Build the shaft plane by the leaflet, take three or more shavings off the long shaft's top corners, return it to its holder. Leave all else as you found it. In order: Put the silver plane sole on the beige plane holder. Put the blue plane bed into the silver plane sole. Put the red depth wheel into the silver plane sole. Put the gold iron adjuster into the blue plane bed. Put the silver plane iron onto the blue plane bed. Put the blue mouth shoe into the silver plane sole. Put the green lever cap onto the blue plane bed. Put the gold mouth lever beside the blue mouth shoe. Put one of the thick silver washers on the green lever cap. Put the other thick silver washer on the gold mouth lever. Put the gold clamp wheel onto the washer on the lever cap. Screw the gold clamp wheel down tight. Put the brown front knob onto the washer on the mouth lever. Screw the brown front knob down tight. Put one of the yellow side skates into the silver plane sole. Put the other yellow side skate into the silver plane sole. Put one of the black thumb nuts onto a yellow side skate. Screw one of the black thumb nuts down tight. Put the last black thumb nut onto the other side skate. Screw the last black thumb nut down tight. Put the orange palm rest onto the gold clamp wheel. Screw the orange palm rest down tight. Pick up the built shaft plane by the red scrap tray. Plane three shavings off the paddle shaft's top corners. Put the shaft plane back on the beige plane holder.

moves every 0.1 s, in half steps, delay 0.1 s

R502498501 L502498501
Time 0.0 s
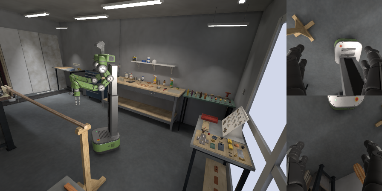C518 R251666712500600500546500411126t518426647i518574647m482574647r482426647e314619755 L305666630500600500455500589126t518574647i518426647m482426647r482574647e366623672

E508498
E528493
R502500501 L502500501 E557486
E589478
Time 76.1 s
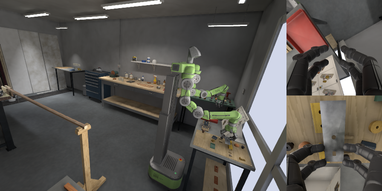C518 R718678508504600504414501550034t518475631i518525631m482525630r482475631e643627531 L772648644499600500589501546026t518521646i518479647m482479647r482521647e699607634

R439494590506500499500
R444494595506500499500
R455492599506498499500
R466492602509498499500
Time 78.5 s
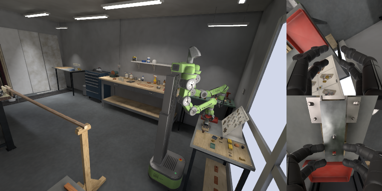C518 R713676593510598517413500549034t518475631i518525631m482525630r482475631e637632554 L773648644499600500589501546026t518521646i518479647m482479647r482521647e699607634

R497532499
R497530499
R497516499
Rt500507495
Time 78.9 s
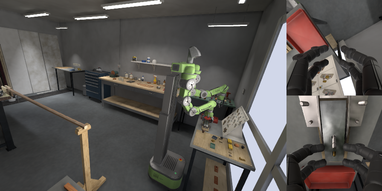C518 R713683593510598517413500549034t518475631i518525631m482525630r482475631e636633553 L772648644500600500589500546026t518521646i518479647m482479647r482521647e699607634

hold
hold
Rt500504498i500495498m500495498r500506498
Rt500500501i500499500m500499500r500500501
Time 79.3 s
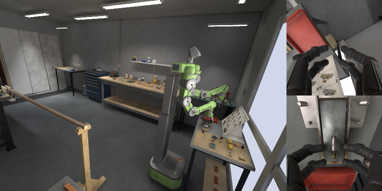C518 R713684593510598517413500549034t519475630i518525631m482525631r482475631e636633553 L772648644500600500589500546026t518521646i518479647m482479647r482521647e699607634

Rt500499501i500501500m500501500r500499500
Rt500498500i500502500m500502500r500498500
Rt500497500i500503500m500503500r500497500
Rt500494500i500507500m500507500r500493500
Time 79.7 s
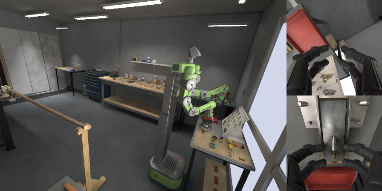C518 R713684593510598517413500549036t519474631i518526631m482526631r482474631e636633553 L772648644500600500589500546026t518521646i518479647m482479647r482521647e699607634

hold
hold
hold
hold
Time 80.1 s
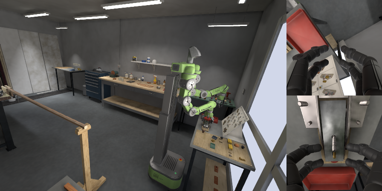C518 R713684593510598517413500549048t519468631i518532631m482532631r482468631e636633553 L772648644500600500589500546026t518521646i518479647m482479647r482521647e699607634

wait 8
R497490499
R497472499
R497454499
R497442499
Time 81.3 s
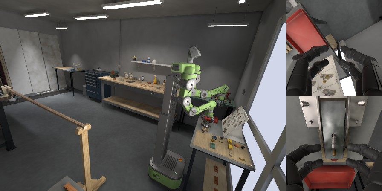C518 R713681593510598517413500549049t519468631i518533631m482532631r482468631e636633554 L772648644500600500589500546026t518521646i518479647m482479647r482521647e699607634

R498440501
R497452499
R497472499
R497488499
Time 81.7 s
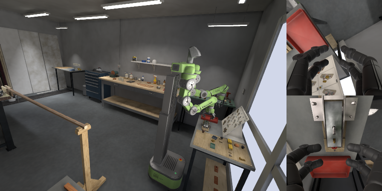C518 R713669593510598518413500549049t519468631i518533631m482532631r482468631e638630554 L772648644500600500589500546026t518521646i518479647m482479647r482521647e699607634

hold
hold
Rt500500501i500500501m500500501r500500501
Rt500495506i500505506m500505506r500495506
Rt500486513i500518514m500518514r500482514
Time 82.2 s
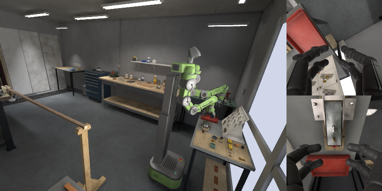C518 R713668593510598517413500549049t519468631i518533631m482533631r482467631e639630554 L772648644500600500589500546026t518521646i518479647m482479647r482521647e699607634

Rt500472515i500532515m500532515r500468515
Rt500465509i500534509m500534509r500465509
Rm500523503r500477503
Rt500485500i500511500m500511500r500489500
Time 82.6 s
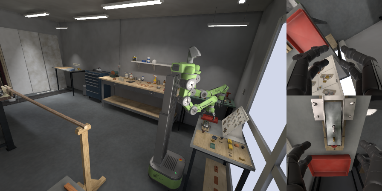C518 R713668593510598517413500549117t519435647i518568647m482567647r482432647e639630554 L772648644500600500589500546026t518521646i518479647m482479647r482521647e699607634

Rr500497500
Ri500501500m500501500
R497500495t500506500i500497500m500497500r500503500
R492502474500502500500t500512500i500491500m500492500r500509500
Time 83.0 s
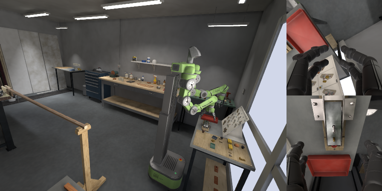C518 R713668593510598517413500549126t519426647i518574647m482574647r482426647e639630554 L772648644500600500589500546026t518521646i518479647m482479647r482521647e699607634

R487506450501506502500i500488500m500489500r500511500
R484510424505508504500t500509499i500489499m500489499r500510499
R482512409504510507500t500506499i500489499m500489499r500510499
R482514400503510505500t500506500i500489500m500489500r500510500
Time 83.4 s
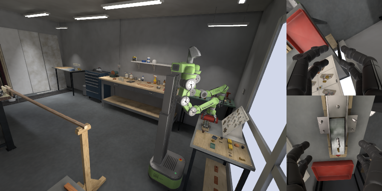C518 R711670581508598519415497553105t519439647i518560647m482561647r482439647e635631550 L772648644500600500589501546026t518521646i518479647m482479647r482521647e699607634

R482516400503510505500t500505500i500488500m500488500r500512500
R481516403501510506500t500506500i500487500m500487500r500512500
R479514404501510506500t500507500i500488500m500488500r500511500
R481514403501510506500t500508500i500488500m500488500r500512500
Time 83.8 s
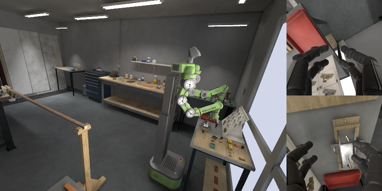C518 R707673559506598521420492559084t519446647i518546646m482547646r482452647e630632544 L772648644499600500589501546026t518521646i518479647m482479647r482521647e699607634

R481514403501510506500t500508500i500488500m500488500r500512500
R481514403501510506500t500508500i500488500m500488500r500512500
R480514405502510508500t500509500i500488500m500488500r500512500
R485512421501508506500t500509500i500488500m500488500r500512500
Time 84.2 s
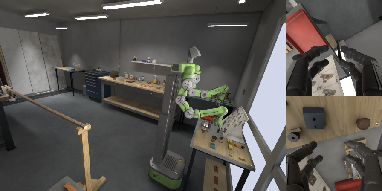C518 R703677538503597523425487565060t519456647i518533647m482533647r482466647e628632540 L772648644500600500589500546026t518521646i518479647m482479647r482521647e699607634

R489508444499506503500t500512500i500488500m500488500r500512500
R493504472498502501500t500512500i500488500m500488500r500512500
R495500491498500501500t500512500i500493500m500490500r500512500
R497498499t500513500i500495500m500495500r500506500
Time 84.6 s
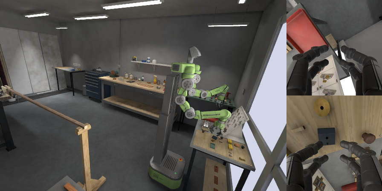C518 R702678528501597524428484567033t519470647i518519647m482519647r482479647e629631537 L772648644500600500589500546026t518521646i518479647m482479647r482521647e699607634

Rt500513500i500496500m500496500r500505500
Rt500502499i500496499m500496499r500504499
Rt500504498i500490497m500490497r500510497
Rt500504500i500499500m500499500r500501500
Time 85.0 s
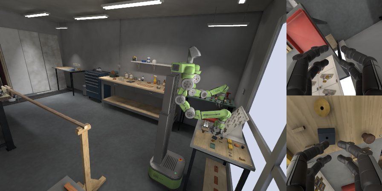C518 R702678528501597523428484567017t519481646i518514646m482514646r482486647e629631537 L772648644500600500589500546026t518521646i518479647m482479647r482521647e699607634

Rt500507499i500494498m500494498r500506498
Rt500514495i500483492m500483492r500517492
R498512501t500501500i500503501m500504501r500497501
R498528501t500497502
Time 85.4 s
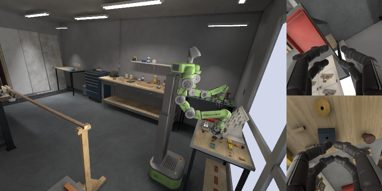C518 R702679528501597523428485567000t519491644i518503642m482506644r482494644e629631537 L772648644500600500589500546026t518521646i518479647m482479647r482521647e699607634

R497528499m500508503
R497522499
R494514501
R488506502r500499500
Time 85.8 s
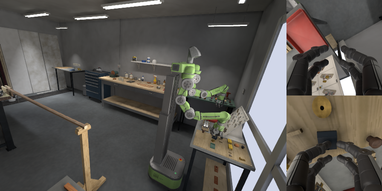C518 R702684528501597523428485567010t519487646i518513646m482514647r482487647e628633537 L772648644500600500589500546026t518521646i518479647m482479647r482521647e699607634

R481506506
R479506507
R477506508
R478506506
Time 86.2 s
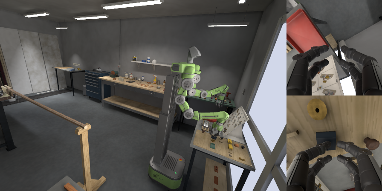C518 R699684529502597523427485567011t518486646i518513646m482514647r482486647e626633538 L772648644499600500589501546026t518521646i518479647m482479647r482521647e699607634

R483502503
R489496501
R494482501t501499501
R497468499
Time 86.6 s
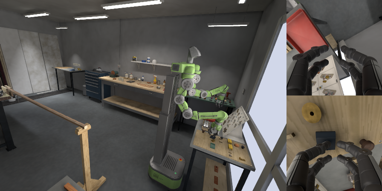C518 R697683529501597523428485567012t518486647i518513646m482514647r482486647e624634539 L772648644500600500589500546026t518521646i518479647m482479647r482521647e699607634

R497474499
Rt500501500
hold
hold
hold
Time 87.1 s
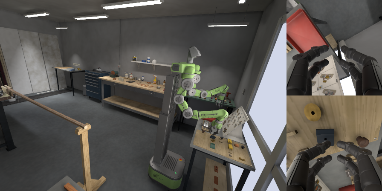C518 R697679529501597523428485567011t519486647i518513646m482514647r482486647e624632538 L772648644500600500589500546026t518521646i518479647m482479647r482521647e699607634

R497494499
R497490499
hold
hold
hold
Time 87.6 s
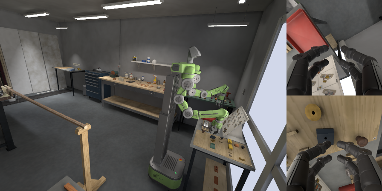C518 R697678529501597523428485567011t519486647i518513646m482514647r482486647e624632538 L772648644500600500589500546026t518521646i518479647m482479647r482521647e699607634

Rt499497501i500504501m500503501r500497501
Rt499482505i500518505m500517505r500482505
Rt500463505i500539505m500539505r500461505
Rt500452500i500551500m500552500r500448500
Rt500459495i500544495m500545495r500456495
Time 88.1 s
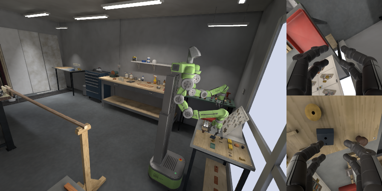C518 R697678529501597523428484567061t518461653i518538652m482538653r482462652e624632538 L772648644500600500589500546026t518521646i518479647m482479647r482521647e699607634

Rt500473494m500527494r500473494
hold
Ri500505499
Ri500502500
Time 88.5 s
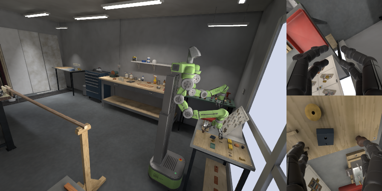C518 R697678529501597523428485567126t518426647i518573647m482573647r482427647e624632538 L772648644500600500589500546026t518521646i518479647m482479647r482521647e699607634

Rt500501500
R497500499499510503500t500511500i500493500m500495500r500506500
R499500498497526506500t500513500i500488500m500489500r500511500
R499500498496544509500t500511500i500489500m500489500r500512500
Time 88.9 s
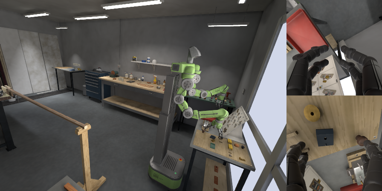C518 R697678529501597523432484571122t518432647i518570647m482571647r482430647e624632538 L772648644500600500589500546026t518521646i518479647m482479647r482521647e699607634

R498500497496560514500t500508500i500489500m500490500r500511500
R498500497496566514500t500506500i500489500m500490500r500511500
R498500497496568514500t500505500i500489500m500490500r500511500
R498500497496570514500t500505500i500489500m500490500r500511500
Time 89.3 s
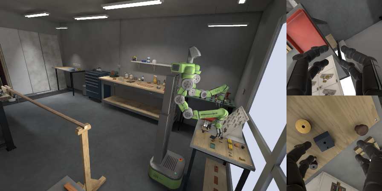C518 R697679529501598519472482594097t518443647i518556647m482557647r482444647e624633539 L772648644500600500589500546026t518521646i518479647m482479647r482521647e699607634

R498500497495570512500t500506499i500489498m500490499r500511498
R497500495495570512500t500507500i500489494m500490497r500511494
R498500497495570512500t500508500i500488489m500489493r500512489
R500500496495570512500t500508498m500487486
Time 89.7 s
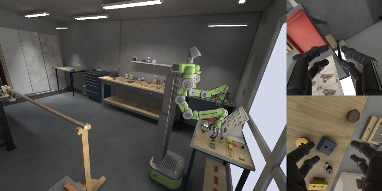C518 R697679528501599516526485595075t518450647i518541643m482544645r482459643e624635539 L772648644500600500589500546026t518521646i518479647m482479647r482521647e699607634

R500502496496570509500t500508494i500496493m500495493r500504493
R498502497496570509500t500508491i500497494m500496493r500503494
R498500497495570507500t500508491m500498496r500502496
R497500495495570507500t500505494
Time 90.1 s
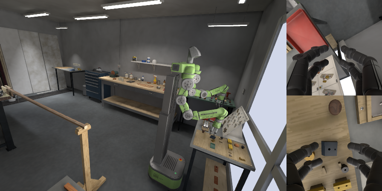C518 R698679527500599512572492569057t518461640i518534633m482535635r482466633e625637539 L772648644500600500589500546026t518521646i518479647m482479647r482521647e699607634

R497500495495570507500t500503495m500499498
R498500497495570507500t500503497i500499500r500501500
R498500497494570506500t500503501i500494498m500494498r500506498
R498500497496570505500t500499501i500500501m500501500r500501500
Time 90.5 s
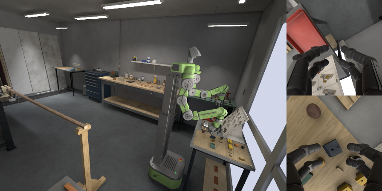C518 R697680526500600508597498523050t518466634i518533632m482533632r482467632e625638539 L772648644500600500589500546026t518521646i518479647m482479647r482521647e699607634

R498502497496570505500t500500499i500499500m500499500r500501500
R498502497495572503500t500500497i500503501m500503501r500497501
R498500497495572503500
R497500495495570503500
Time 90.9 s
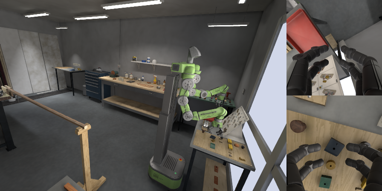C518 R698680525500600504595501469049t518467633i518532632m482532632r482469632e625639539 L772648644500600500589500546026t518521646i518479647m482479647r482521647e699607634

R499500494496568500500
R498512497496556500500
R497530499497534499500
R497530499499514498500
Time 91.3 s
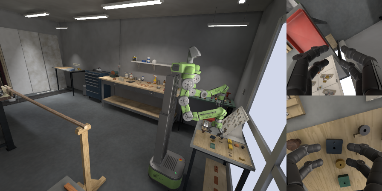C518 R698682524500600500572500430050t518467632i518533632m482533632r482467632e625640540 L772648644500600500589500546026t518521646i518479647m482479647r482521647e699607634

R497516499
R497504499500500500500
hold
hold
R496514498
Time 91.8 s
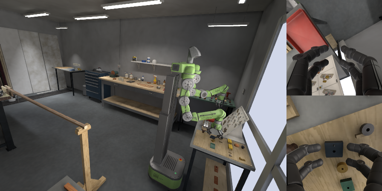C518 R698686524500600500569500428050t518467632i518533632m482533632r482467632e624641540 L772648644500600500589500546026t518521646i518479647m482479647r482521647e699607634

R496528498
R496528498
R497522499
R497512499
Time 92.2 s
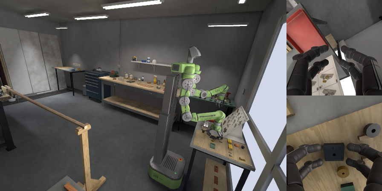C518 R698690524500600500569500428050t518467632i518533632m482533632r482467632e624642540 L772648644500600500589500546026t518521646i518479647m482479647r482521647e699607634

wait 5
R497502499
Rr500499500
hold
hold
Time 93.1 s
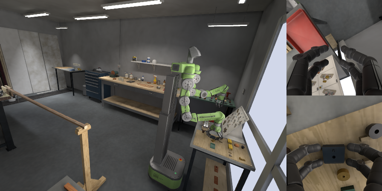C518 R698692524500600500569500428050t518467632i518533632m482533632r482467632e623642540 L772648644500600500589500546026t518521646i518479647m482479647r482521647e699607634

Rt500505499i500495499m500495499r500505499
hold
hold
Rt500497500i500495499m500495499r500505499
Rt500503499i500499499m500499499r500501499
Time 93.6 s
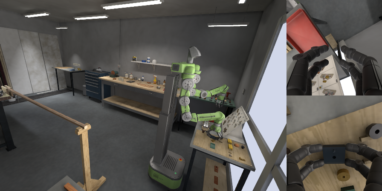C518 R698692524500600500569500428042t518471631i518529631m482529631r482471631e623642540 L772648644500600500589500546026t518521646i518479647m482479647r482521647e699607634

Rt500508497i500491497m500491497r500509497
Rt500514495i500484493m500484493r500517493
R497498499t500516494i500478490m500478490r500522490
R497492499
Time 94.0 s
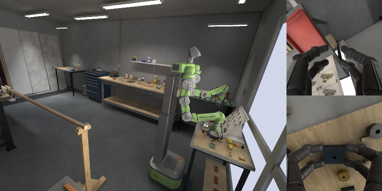C518 R697692524500600500569500428038t518473630i518527630m482527630r482473630e623642540 L772648644500600500589500546026t518521646i518479647m482479647r482521647e699607634

R497484499t500514494
R497470499
R497454499
R500448507500484500500
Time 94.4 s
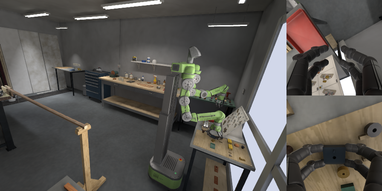C518 R697689524500600500569500428037t518474631i518527630m482527630r482474630e623642540 L772648644499600500589500546026t518521646i518479647m482479647r482521647e699607634

R499458519500456500500
R497474527500438500500
R498490529500432500500
R498498529500428500500
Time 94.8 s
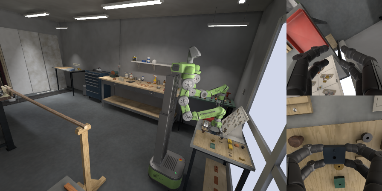C518 R697680528500600500587500450037t518474631i518527630m482527630r482474630e624640540 L772648644499600500589500546026t518521646i518479647m482479647r482521647e699607634

R498498529500428500500
R496498530500428500500
R497498532500428500500
R497498532501428502500
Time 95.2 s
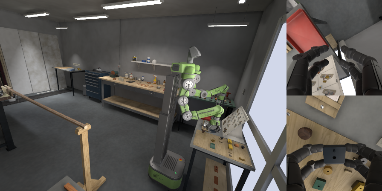C518 R698680534500600500600500502037t518474631i518527630m482527630r482474630e624640542 L772648644499600500589500546026t518521646i518479647m482479647r482521647e699607634

R496498530501428502500
R498496529502428499500
R498498529502430499500
R497498532502430499500
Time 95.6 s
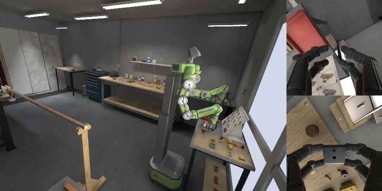C518 R697680541500600500584500555037t518474631i518527630m482527630r482474630e623639543 L772648644499600500589500546026t518521646i518479647m482479647r482521647e699607634

R497498532500428500500
R496498530500428500500
R498496529502428499500
R498496529502428499500
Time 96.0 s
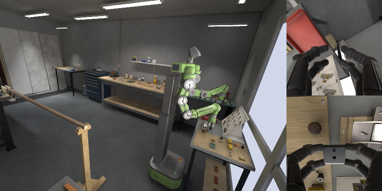C518 R697680548500600500543500590037t518474631i518527630m482527630r482474630e623637544 L772648644500600500589500546026t518521646i518479647m482479647r482521647e699607634

R498498529499428498500
R496498530499428498500
R497498532500430500500
R499496531502430499500
